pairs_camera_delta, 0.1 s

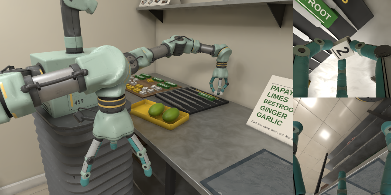R -75 162 512, 0 93 36, 74 -24 62, 142, tips 0 -82 147, 71 41 147, -71 41 147. L 440 -39 1290, 1 93 36, 96 -10 24, 37, tips 0 24 146, 23 -14 146, -23 -14 146. Base. Camera 523, 0 -93 -36

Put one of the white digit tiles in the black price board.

R: position x=+0 y=+0 z=+0 | L: position x=+23 y=+16 z=-20 rotation rx=+0.0 ry=-8.3 rz=-3.1 grip=-15 thumb thumb_x=+0 thumb_y=-4 thumb_z=-1 index index_x=-13 index_y=+4 index_z=-5 middle middle_x=+14 middle_y=+3 middle_z=-4 | base forward=+0 left=+0 turn_left=+0.0
